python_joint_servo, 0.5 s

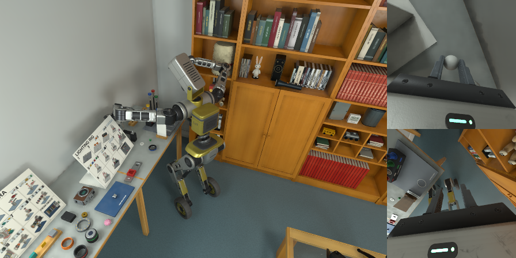R joints 123 57 -95 113 -64 104 65, 360 -230 311, 0 0 -100, -11 -99 0, 42. L joints 99 55 -123 80 -99 72 -73, 497 449 57, 4 32 -95, 98 -17 -1, 34. Torso joints 322. Base. Camera -973 930 1227, 58 -53 -62, -65 -76 3
right.servo_j([2.146, 0.989, -1.650, 1.975, -1.111, 1.808, 1.136])
right.gripper.move(0.042)
left.servo_j([1.736, 0.966, -2.141, 1.390, -1.723, 1.258, -1.269])
left.gripper.move(0.034)
torso.move(0.322)
base.move(0.000, 0.000, 0.000)

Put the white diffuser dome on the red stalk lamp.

right.servo_j([2.145, 0.989, -1.650, 1.976, -1.113, 1.806, 1.136])
left.servo_j([1.984, 1.082, -2.062, 1.544, -1.593, 1.421, -1.861])
left.gripper.move(0.000)
torso.move(0.323)
